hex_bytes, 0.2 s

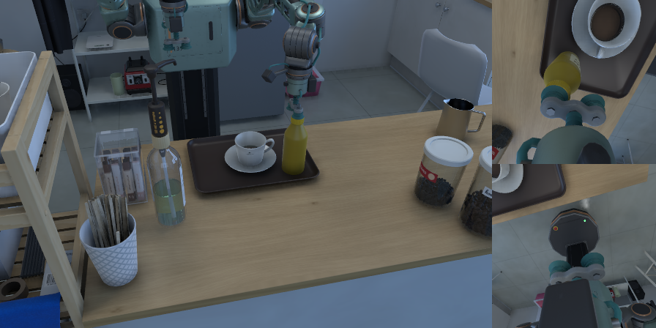R -190 464 1146, 0 100 0, -98 0 -21, 40. L 133 578 990, 0 100 -2, -21 2 98, 0. Camera 1617, 0 61 80, 100 0 0

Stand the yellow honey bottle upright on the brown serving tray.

800800800800800800000800800800800800800000
